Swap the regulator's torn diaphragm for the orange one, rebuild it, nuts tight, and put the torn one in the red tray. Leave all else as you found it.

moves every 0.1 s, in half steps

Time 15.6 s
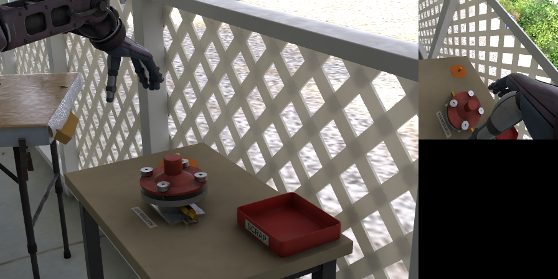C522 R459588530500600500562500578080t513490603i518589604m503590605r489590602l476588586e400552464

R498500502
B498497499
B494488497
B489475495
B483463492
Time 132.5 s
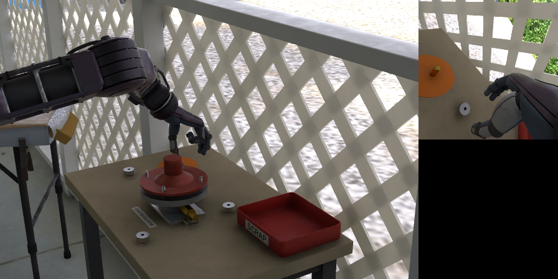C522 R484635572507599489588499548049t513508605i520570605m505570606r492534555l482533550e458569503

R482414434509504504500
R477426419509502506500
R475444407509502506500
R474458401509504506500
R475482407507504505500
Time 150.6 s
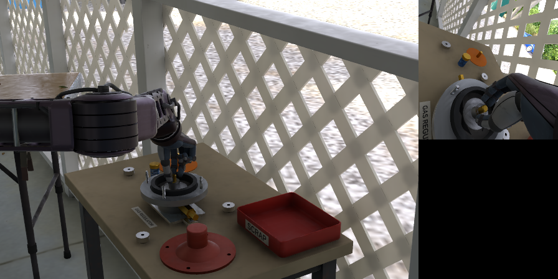C522 R477637542500600500536500593020t513523604i520555605m505556605r492534555l482533550e460577456

Rt500504500i500494500m500495500
Rt500504500i500495500m500495500
Rt500504500i500494500m500495500
Rt500504500i500494500m500495500
Rt500505500i500494500m500495500
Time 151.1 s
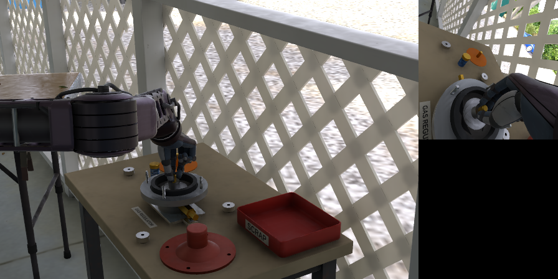C522 R477637542500600500536500593007t513528605i520548606m505549605r492534555l482533550e460577456

Rt500499500i500497500m500495500
Rt500504499i499497499m500498499
Rt501511496i498495497m500496497r500500498l500500499
Rt501517494i498493497m499495496l501500498
Ri498492497m499494497r500500497
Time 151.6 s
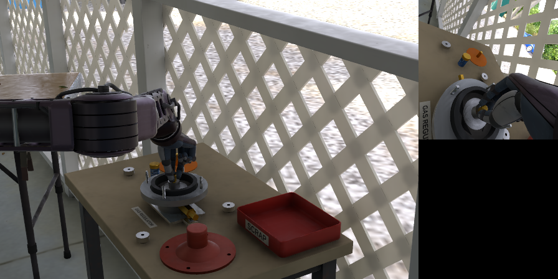C522 R477637542500600500536500593004t512530604i520546606m505547605r492534554l482533549e460577456

Rl501500498
Rt502515495m500493497r500500498l501500498
Rr500500498
Rr500500498l500500498
R498496500
R498484500r500500498l500500498
R498470500
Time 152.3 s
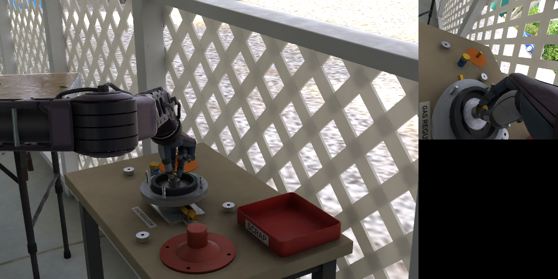C522 R477636542500600500536500593003t512530604i520546606m505547605r492534550l482533545e460577456

R496456501
R496452501t502514495r500501498l500501499
R494450503e498482498
R491448506e498480500
R476446513e498478502
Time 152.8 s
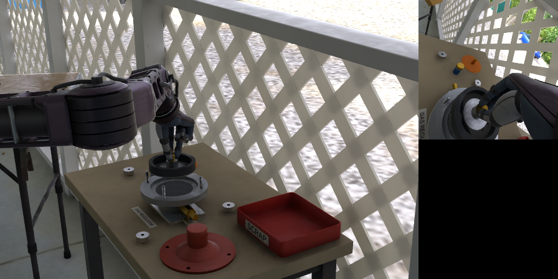C522 R476624543500600500536500593003t513530604i520546606m505547605r492534548l482534544e459574455

R457442522e500476510
R435442534e500466524
R421448543e503464536
R411468547
R411490547
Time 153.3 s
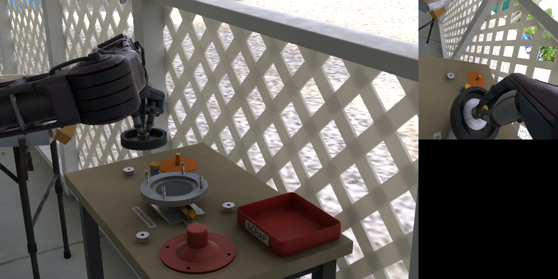C522 R460614552501600500536500593003t513530604i520546606m505547605r492534548l482534544e460566462

R420524541
R431552535
R446580528
R459598522e510534545
R472604513
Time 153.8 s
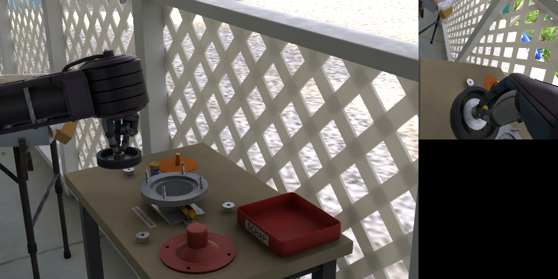C522 R447630559501600500536500593003t513530604i520546606m505547605r492534548l482534544e462569475

R483598507
R490582502
R496568499
R498546498
R498532500
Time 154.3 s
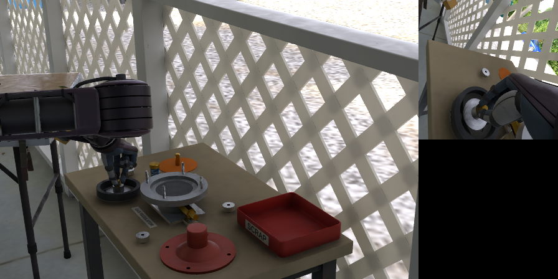C522 R445647559500600500536500593003t513530604i520546606m505547605r492534548l482534544e463580479

R498516500
hold
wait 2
Rt501507497i499495498m500496498
Rt500501500i500500501m500500501
Rt500498500i500502500m500502500
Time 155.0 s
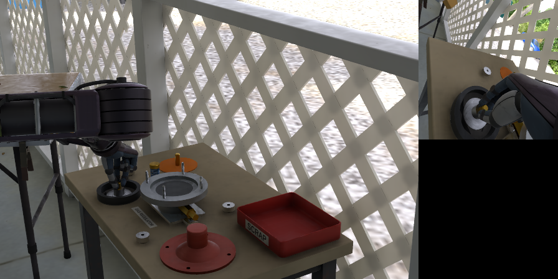C522 R445649560501600500536499593005t513529604i520547607m505547606r492534548l482534544e463581480

Rt500496500i500504500m500505500
Rt500490500i499512498m500511499r500500502l500500501
Rt500488499i500515498m500512499l500499503
Rt500494500i500518496m500507500r500499505
Ri500506498r500499503
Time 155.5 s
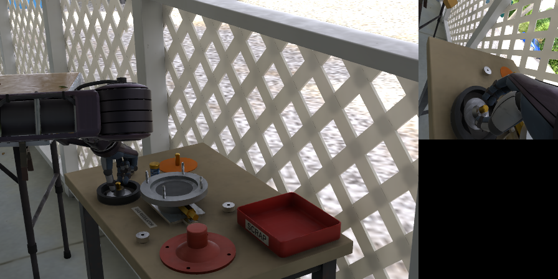C522 R445649559500600500536500593030t513519604i520563604m505559605r492534551l482533546e463581480

Ri500499500l501499502
Rt500501500i500495501r500500502l501499502
Rl500500501
Rl500500501
Rr500500502l500500501
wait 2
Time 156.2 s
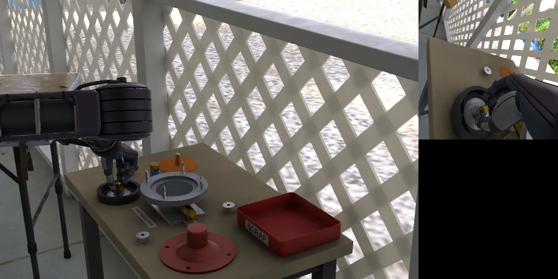C522 R445649559500600500536500593026t513520604i520559605m505559605r492533555l482532549e463581480

R496482501l500501501
R499464504
R509452517e497464507
R524452532
R543460555
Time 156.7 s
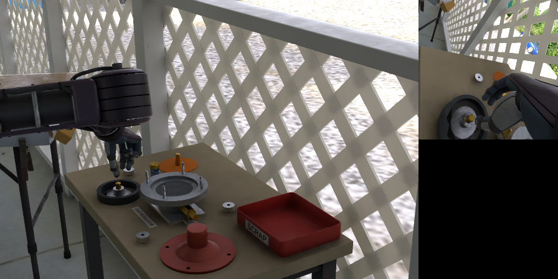C522 R448640563500600500536500593026t513520604i520559605m505559605r492533555l482533550e463576481

R557468575
R567478585
R569486589500502500500
R569494589e484500580
R569500589
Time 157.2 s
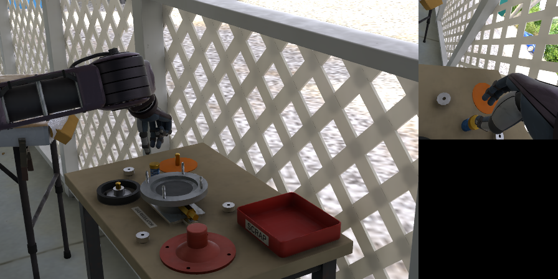C522 R464636584499600499537501593026t513520604i520559605m505559605r492533555l482533550e460573495

R565508586
R559518577502502498500
R543528555
R527534536
R511526514
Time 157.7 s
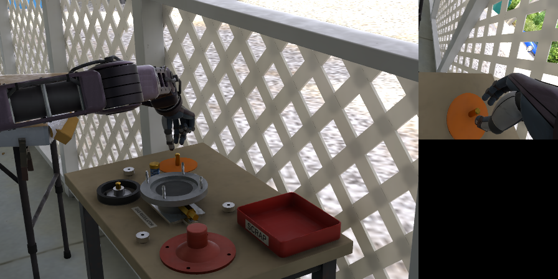C522 R476642598500600500537500593026t513520604i520559605m505559605r492533555l482533550e455581512

hold
R500500500500500498500
hold
hold
R496500499
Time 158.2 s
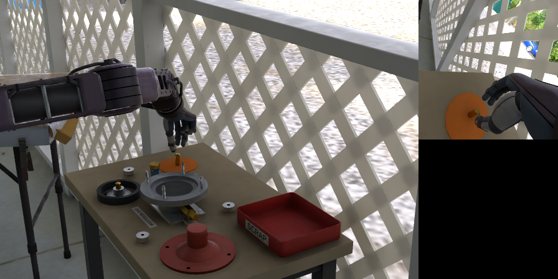C522 R476643598500600500537500593026t513520604i520559605m505559605r492533555l482533550e455582513

hold
hold
R498516500
R498532500
R498540500
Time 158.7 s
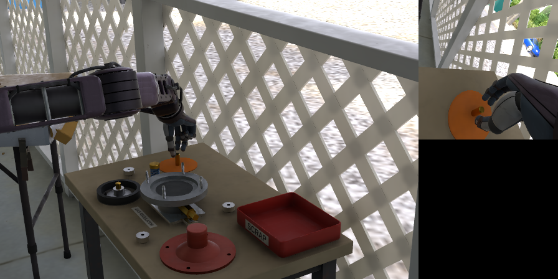C522 R476647598500600500537500593026t513520604i520559605m505559605r492533555l482533550e455584513

R498534502
R498520500
hold
hold
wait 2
Rt500504500i500496500m500495500
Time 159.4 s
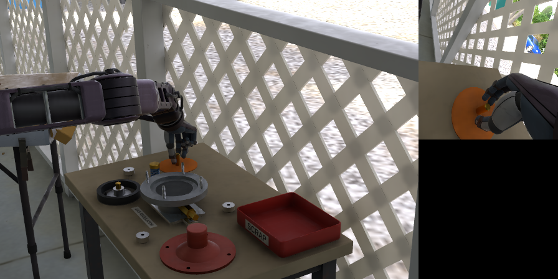C522 R476650598500600500537500593026t513520604i520559605m505559605r492533555l482533550e454587514

hold
Rt500504500i500496500m500495500
Rt500504500i500496500m500495500
Ri500496500m500495500
Rt500503500i500496500m500495500
